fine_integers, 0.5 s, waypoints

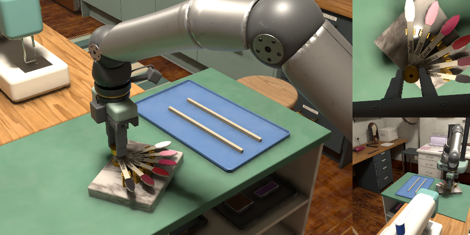R 644 194 871, 0 0 -100, -100 10 0, 27. Camera -51 598 1451, 66 -53 -54, -62 -78 1
64392,19446,87061,21075,-23293,-12,2711

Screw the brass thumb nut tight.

64365,19545,87100,20956,-23401,-11,4511
